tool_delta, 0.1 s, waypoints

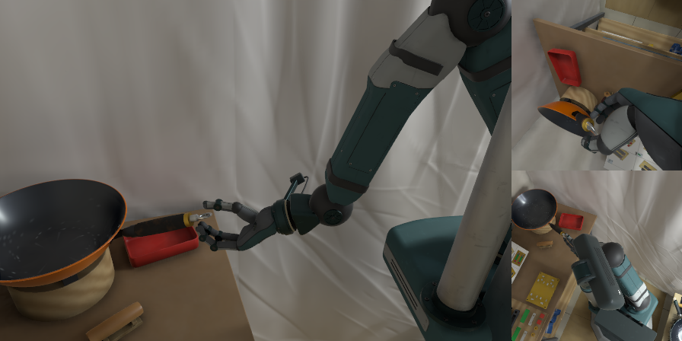R -91 467 590, -95 -25 18, -27 95 -13, 35, tips 15 22 124, 24 72 125, 6 71 125. Base. Camera 1468, 0 52 85, 100 -1 0

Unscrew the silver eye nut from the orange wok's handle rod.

R496499500501545569501t500500500i500500500m500500500 B500500500
